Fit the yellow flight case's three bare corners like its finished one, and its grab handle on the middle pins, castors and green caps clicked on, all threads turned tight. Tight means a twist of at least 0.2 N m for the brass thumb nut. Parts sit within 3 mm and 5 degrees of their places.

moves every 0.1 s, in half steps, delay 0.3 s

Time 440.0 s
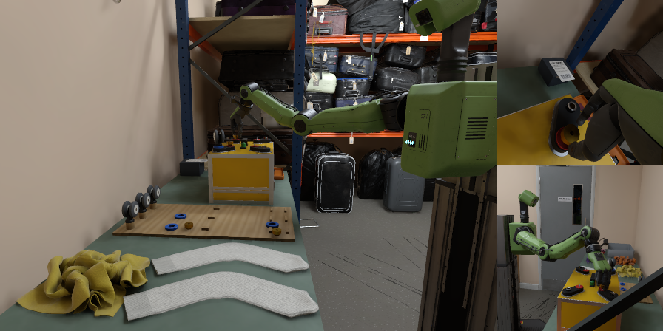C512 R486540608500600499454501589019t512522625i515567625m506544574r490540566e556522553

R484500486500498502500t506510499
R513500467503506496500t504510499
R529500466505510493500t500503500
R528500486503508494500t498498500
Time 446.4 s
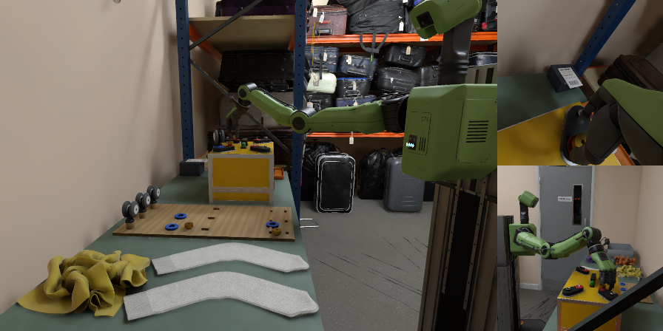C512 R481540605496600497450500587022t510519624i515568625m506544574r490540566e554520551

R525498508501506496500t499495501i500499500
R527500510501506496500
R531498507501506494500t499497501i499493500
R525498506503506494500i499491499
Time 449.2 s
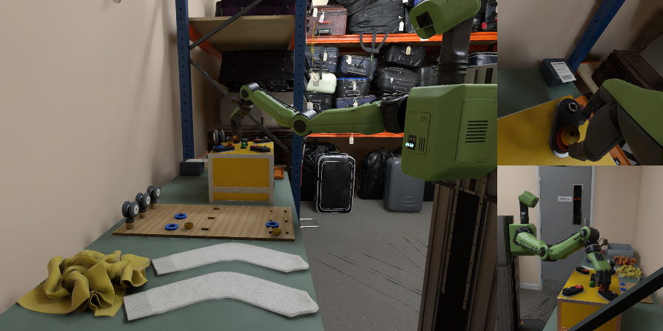C512 R486540608499600498453501588020t511521625i515568625m506544574r490540566e556522553

R497502477502502498500t506513498
R524500463503510492500t502509498
R530500474503510492500t499501500
R525498496503506496500t498497501
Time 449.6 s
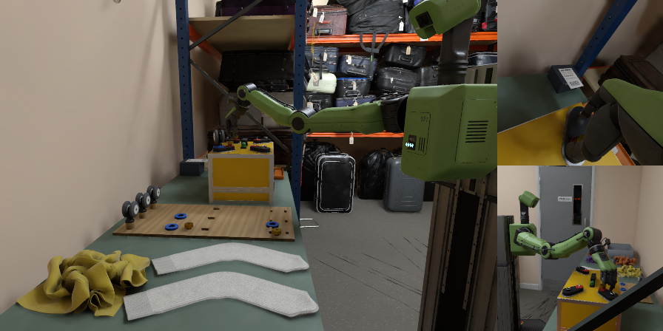C512 R481540605496600497450500586017t516524624i515568625m506544574r490540566e554520551

R523500507501506496500t498496501i500498500
R529500510501506494500
R533498507501506494500i499493499
R530498502503506494500i499490499
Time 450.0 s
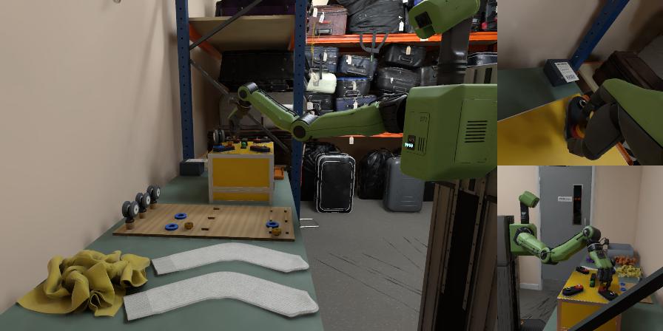C512 R485540601500600500455500589017t516527624i516574626m506544574r490540566e556527551

R518500499i500491499
R506500499500502498500i501496499
Ri500501500
R500500502i500503500
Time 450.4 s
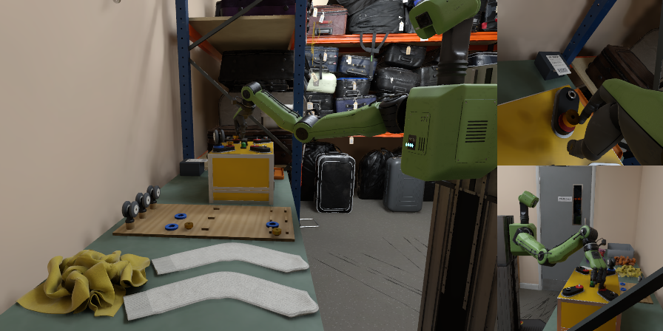C512 R492540603504600502459500591015t515525624i515567625m506544574r490540566e559529554

hold
R498498502500500502500
R483500520497494504500
R471502536495490507500
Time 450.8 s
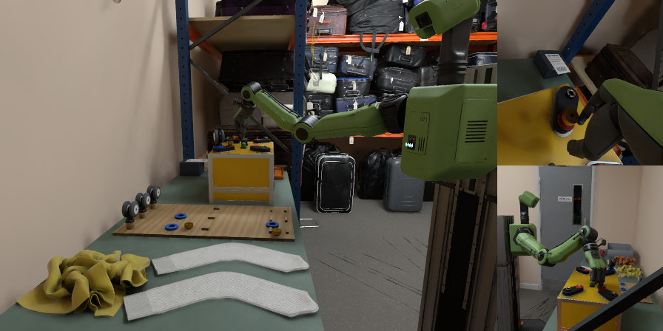C512 R492540603504600502459500591016t515525624i515568625m506544574r490540566e558529554

R470500524497490508500
R477498503499494506500
R477498493499494506500
R473500490499494506500t504504500
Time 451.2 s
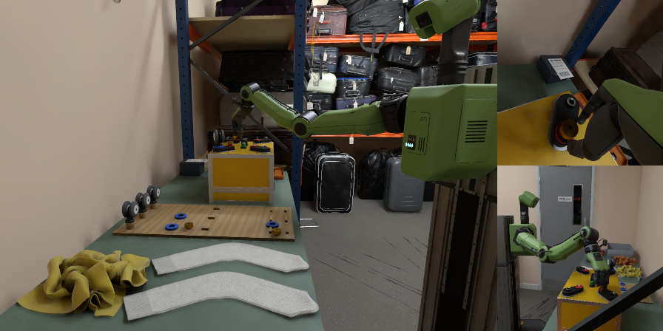C512 R488540608500600499455501589017t515524624i515568625m506544574r490540566e557525553

R471500492497494506500t506507500
R473500490497496506500t507510499
R495500477502502498500t506513499
R523502465505510493500t503509498
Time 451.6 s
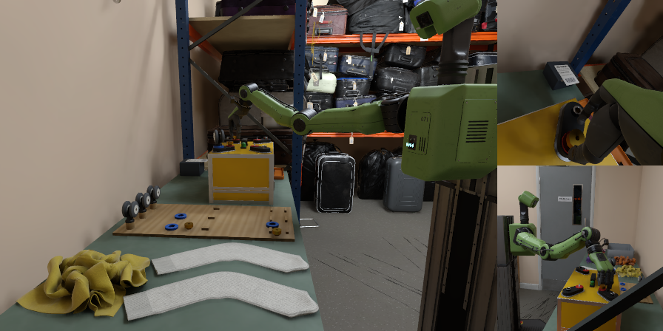C512 R483540607497600498451500587025t511517625i515568625m506544574r490540566e555522552

R530500474503510492500t499500500
R525498496503506494500t498497500
R523500507501506496500
R529500510501506494500t498498500
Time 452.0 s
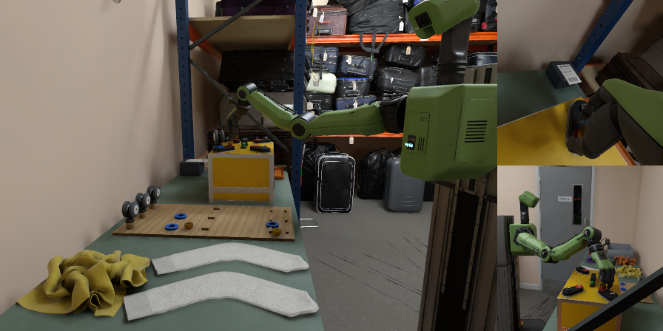C512 R484540601499600499453500588012t518529624i515569625m506544574r490540566e555525551

R533498507501506494500i499493500
R527498506503506496500i499491499
R501498522500500502500i500491499
R476500537495492507500
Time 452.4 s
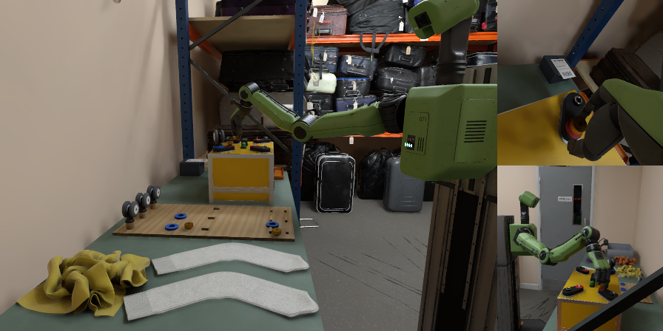C512 R488540603502600501457500590019t515525624i515575626m506544574r490540566e557528552

R472502524495490505500i500501500
R478500501499492504500
R477498491499494506500t502502500
R473500490497496506500i500501500
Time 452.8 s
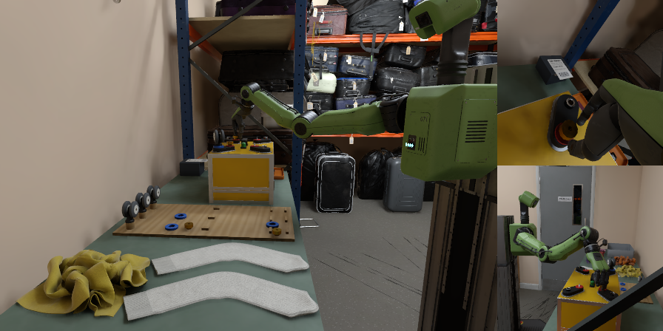C512 R488540608500600499455501589015t514524624i515566625m506544574r490540566e557525553

R469500491497494506500t507505500
R473502490499494506500t508509499
R497502477502502498500t506512499
R523502465505510493500
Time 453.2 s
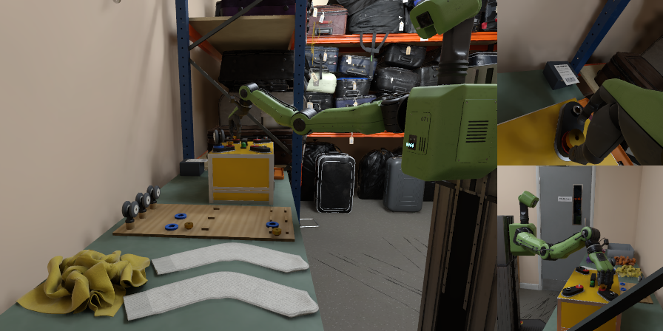C512 R483540607497600497451501587024t510517625i515568625m506544574r490540566e555521552

R530498474505510493500t499500500
R525498496503506494500t498497500
R523500507501506496500
R529498510501506496500
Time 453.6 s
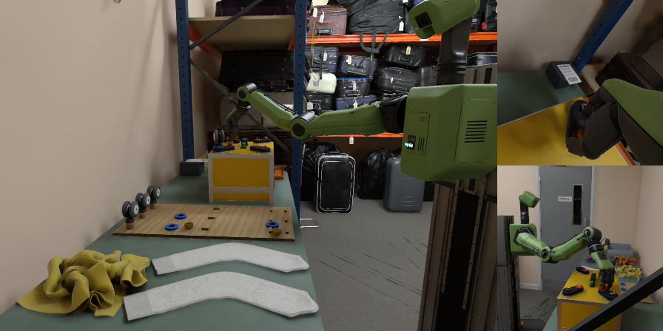C512 R484540601499600500454499589014t517528624i515570625m506544574r490540566e555527551

R533498509501508494500i499493499
R527498506t499500500i500491499
R501498520498498500500i500492499
R476500537497490506500
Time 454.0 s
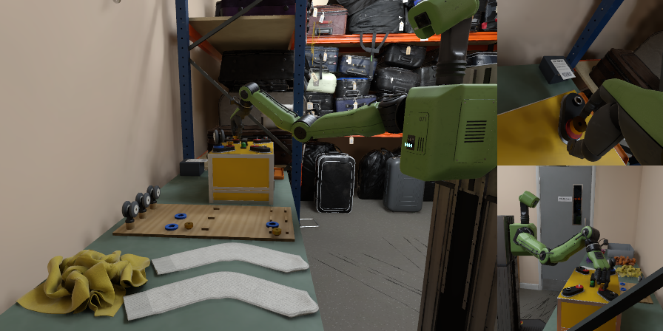C512 R489540603502600501458500591019t516525624i514573626m506544574r490540566e558528553

R472502524497490508500i500501500
R477500503497494506500
R477498491499496506500
R473500490499496506500t504504500i500501500
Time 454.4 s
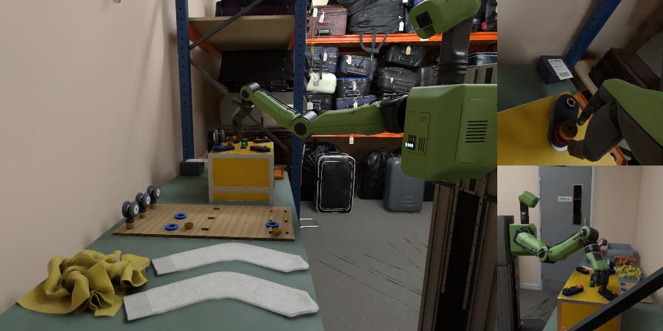C512 R488540608501600500455501589016t515524624i515566625m506544574r490540566e557525553

R469502491497494506500t507506500
R473502490497494504500t508510500
R495502477502502498500t507512499
R523502465505510493500t503509499
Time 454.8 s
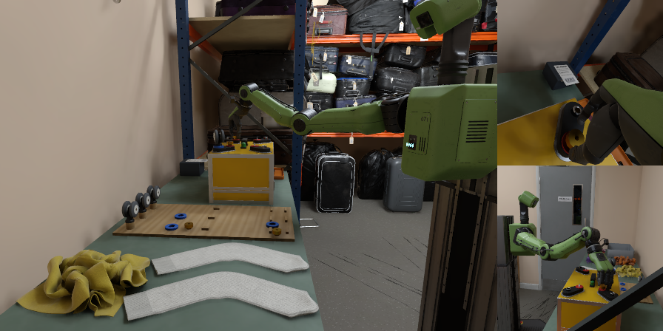C512 R483540607497600498451500587024t510517625i515568625m506544574r490540566e555522552

R530498474503510492500t499500500
R525498496503506496500t497497500
R523500507501506496500
R529500510501506494500i499496500
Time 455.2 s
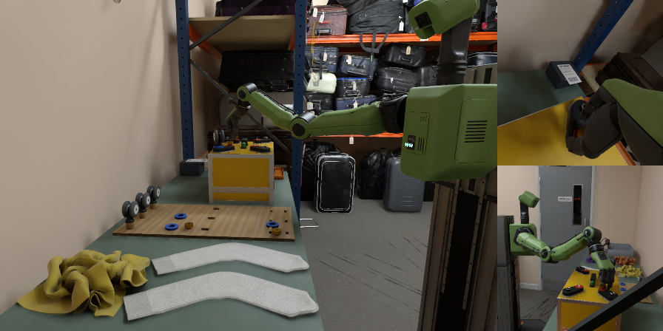C512 R484540601499600499453500588013t518529624i515569625m506544574r490540566e555525551

R533498509501506494500i499493499
R530498502503506494500i500490499
R518498499i501491499
R504500499500502500500i501496499
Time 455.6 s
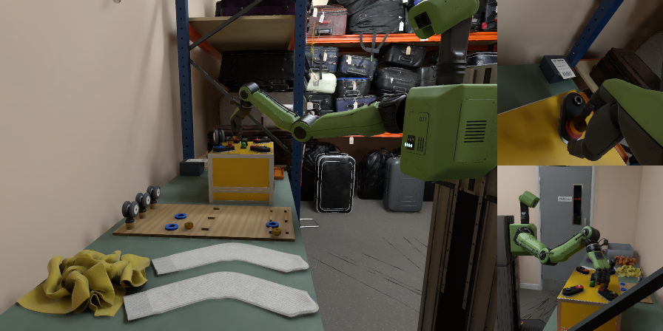C512 R488540603502600501457500590019t515525624i515575626m506544574r490540566e557528552

Ri500501500
R502500500i500503500
R499500504
R485500522497494504500
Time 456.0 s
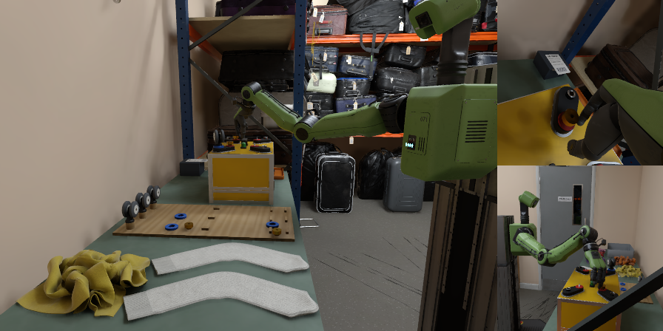C512 R492540603504600502459500591015t515525624i515566625m506544574r490540566e558529554

R471500536495490507500
R471500522497490508500
R476498501499494506500
R477498491499494506500
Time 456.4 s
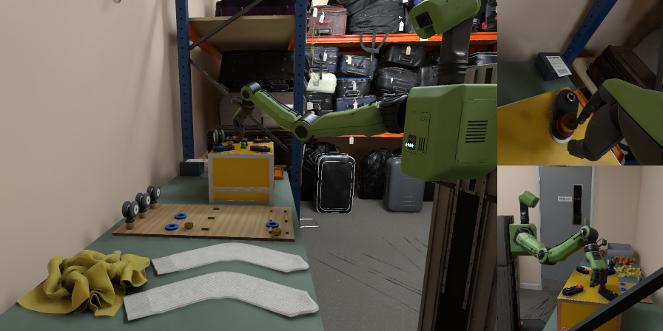C512 R489540606502600500457501590016t515525624i515568625m506544574r490540566e558527553

R475500490499494506500
R471500492499494506500t506506500
R473500492497494506500t507510500
R495500477500502498500t506512499
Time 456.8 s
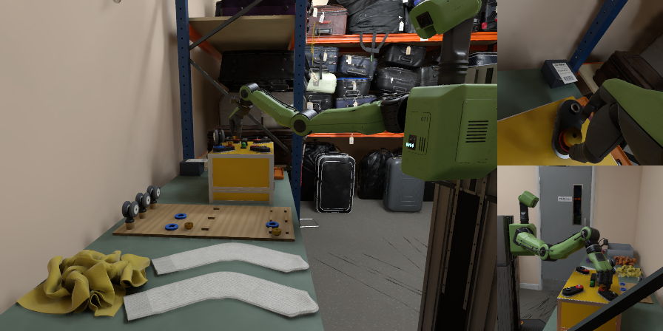C512 R485540607498600498452501588022t510519625i515569625m506544574r490540566e556522552

R521500465505510493500t503509499
R530500474505510493500t500501499
R525498496503508494500t498497500
R523500507501506496500
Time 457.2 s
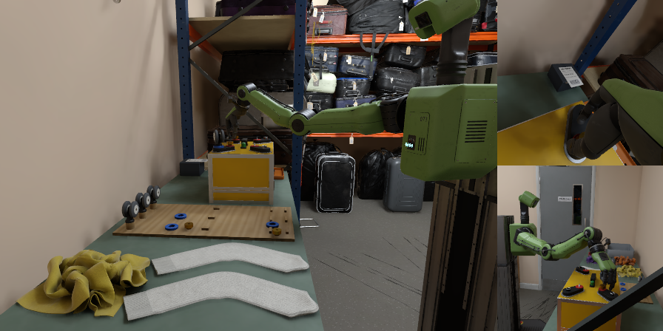C512 R482540603497600498451500587014t517527624i515569625m506544574r490540566e554522550

R529500510501506494500i499496500
R533498509501506494500i499493499
R527498508501506496500i499490499
R501498520500500502500i500491499
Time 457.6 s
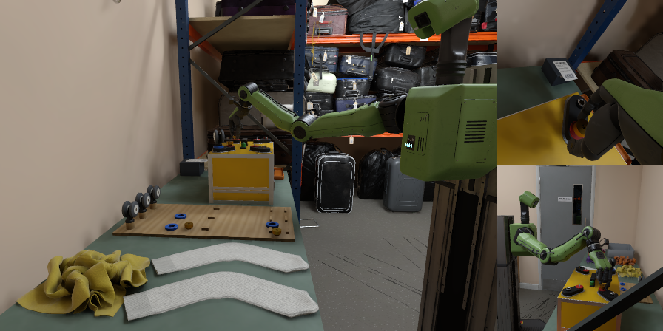C512 R486540602501600501456500590019t516526624i516575626m506544574r490540566e556527552

R477500535497492506500i500497500
R472502524495490505500i500501500
R477500503497492506500i500503500
R477498493499494506500
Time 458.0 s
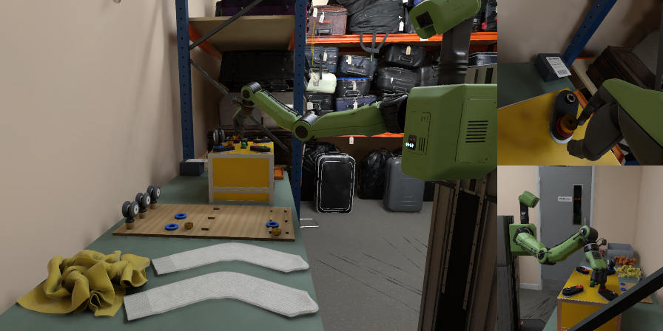C512 R489540606501600501457500590015t516525624i515566625m506544574r490540566e558527553

R473500490499494506500
R471502492499494506500t505507499
R473502490499496506500t507510499
R495502477500502500500t508513499
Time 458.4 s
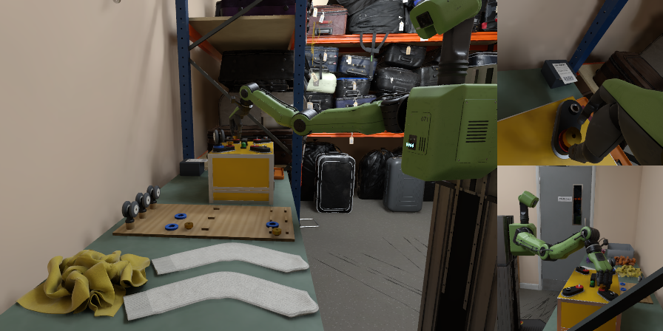C512 R485540607498600498452501588023t510519625i515568625m506544574r490540566e556522552

R521502465503510492500t504511499
R530500474505510493500t500502500
R525498496503506494500t498497500
R523498507501506496500
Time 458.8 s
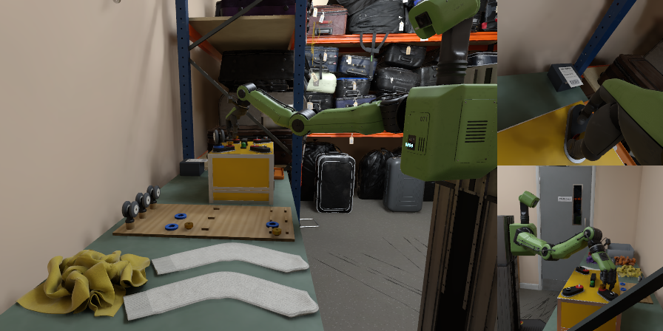C512 R482540603497600498452501587014t517527624i515569625m506544574r490540566e554522550

R529498510501506494500i499495500
R533498507501506494500t499499500
R532498505503508494500i500490499
R518500499i500491499
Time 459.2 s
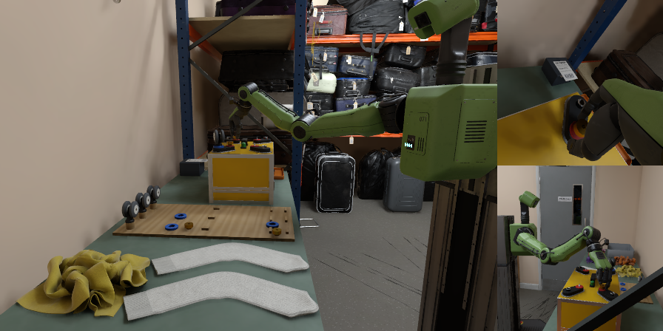C512 R486540602501600501456500590019t516526624i515575626m506544574r490540566e556527552

R504500499i500497499
Ri500501500
Ri500503500
R497498504
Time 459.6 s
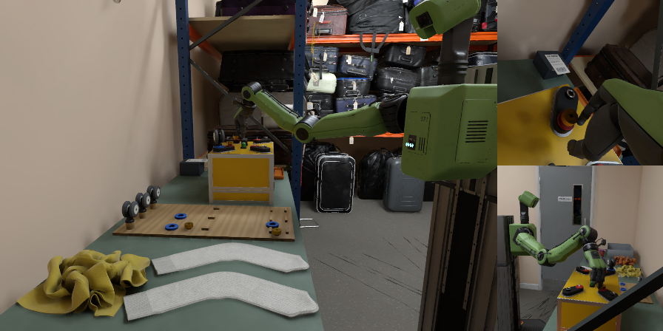C512 R492540603504600502460500591015t515525624i515566625m506544574r490540566e559529554

R483500522497494504500
R471500536495490507500
R470500524497490508500
R478498501499492506500
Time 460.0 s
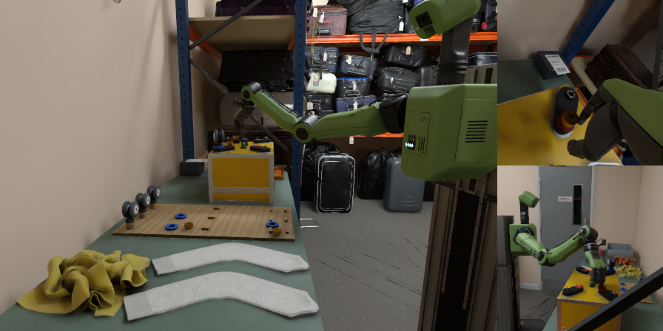C512 R490540605503600501458500591016t515525624i515568625m506544574r490540566e558527553

R477498491499494506500
R473500490499496506500t504504500
R471502494497494506500t505507500
R473502492497494506500t508510500
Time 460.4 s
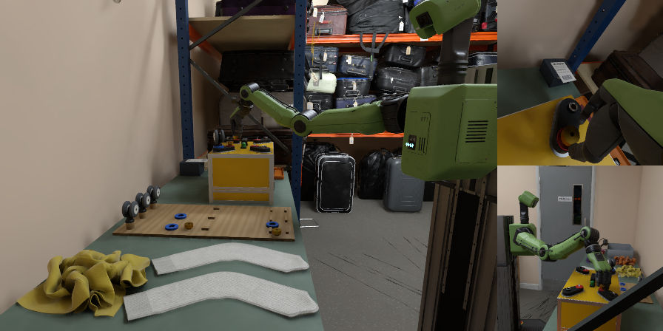C512 R486540608499600499453501588021t511521624i515569625m506544574r490540566e556523553

R495502477502502498500t507513499
R522502463505510493500t503511499
R530500474503510492500t499502500
R527498496503506494500t498497500
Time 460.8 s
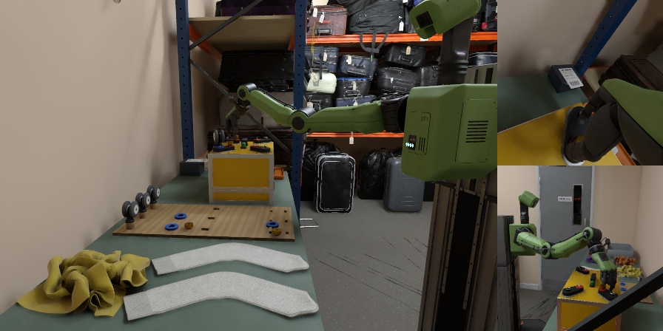C512 R481540604497600498450500587016t517526625i515569625m506544574r490540566e554522550

R525498508501506496500t498496500
R529498512501508496500
R537498511501508494500i499493499
R531498509503506494500t499499500i499491499
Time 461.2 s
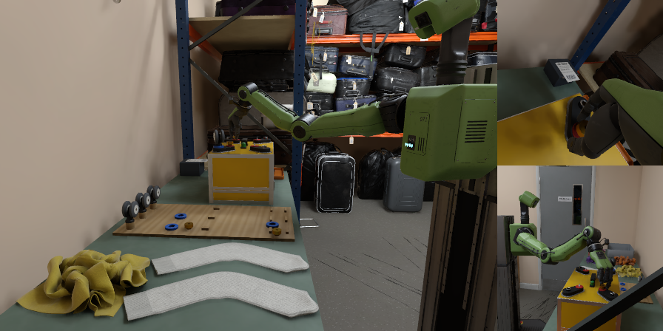C512 R485540601500600501454500589016t516527624i516573626m506544574r490540566e556527551

R501498520500498500500i500492499
R473500534497490508500i500498500
R471502522495492507500i500501500
R480500501497494506500i500502500
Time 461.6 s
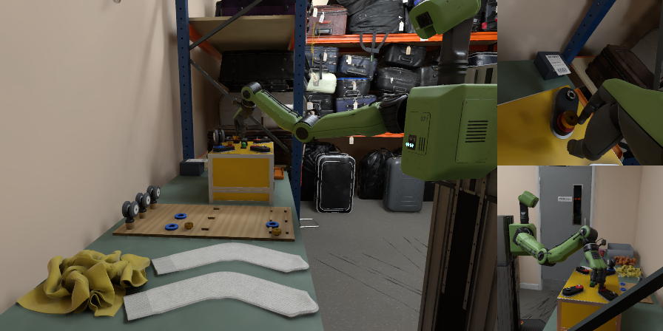C512 R491540605502600501458500591015t515525624i515567625m506544574r490540566e558527554

R479498491499494504500
R473500490499494506500t504504500
R469500491497494506500t506506500
R473502490497496506500t508510499
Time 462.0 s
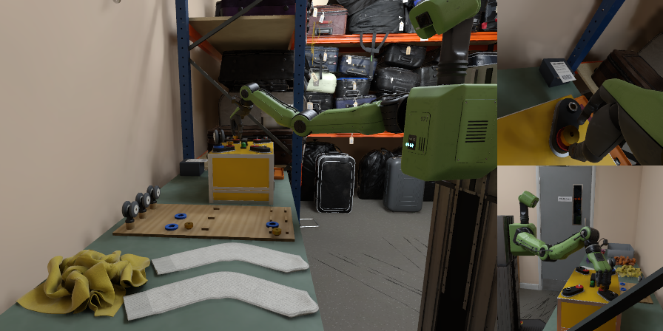C512 R486540607499600498452501588021t510520624i515568625m506544574r490540566e556522552

R495502477502502498500t507513499
R521502465505510493500t503509498
R530498474505510493500t499501500
R525498496503506494500t498497500
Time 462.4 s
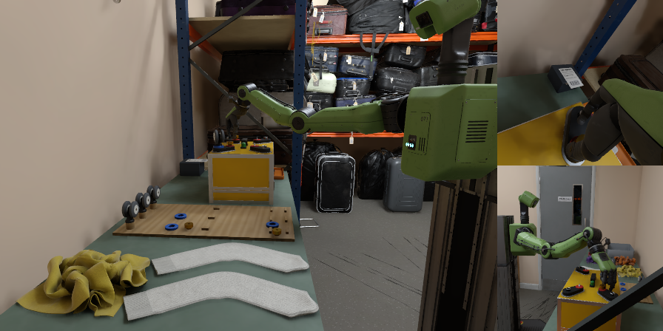C512 R481540605496600497450501587017t516524624i515568625m506544574r490540566e554520551

R523500507501506496500
R531498512501508494500t498497501
R538498514501508494500i499495499
R541498512501508494500i498491499
